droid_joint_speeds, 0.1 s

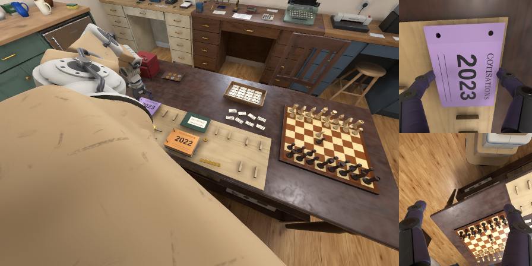R joints 132 37 -104 119 -84 34 81, 325 -247 351, 0 0 -100, 0 100 0, 126, tips 0 -74 146, 0 74 147. L joints 64 78 -119 44 -41 31 -79, 177 734 30, 0 0 -100, 87 49 0, 99, tips 0 59 146, 0 -57 147. Torso joints 535. Base. Head 52 56. Camera 62 59 633, 34 44 -83, 79 -62 0

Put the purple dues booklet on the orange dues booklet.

[0.00, 0.00, 0.00, 0.00, 0.00, 0.00, 0.00, 0.00, 0.000, 0.000, 0.000, 0.000, 0.000, 0.000, 0.00, 0.00, 0.00, 0.00, 0.00, 0.00, 0.00, 0.33, 0.000, 0.000, 0.000, 0.000, 0.000, 0.000, 0.000, 0.000, 0.000, 0.00, 0.00, 0.00]
